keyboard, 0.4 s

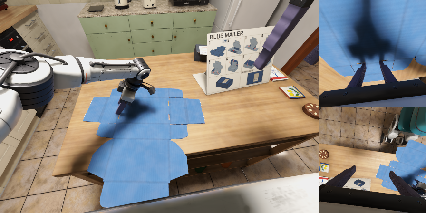R 303 164 271, 0 100 0, -99 0 -15, 128. L -201 494 388, -50 86 0, 1 1 -100, 51. Base. Head -9 52. Camera 1362, 0 78 62, 100 0 0

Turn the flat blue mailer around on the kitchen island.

L> d1 s12 q7 z21
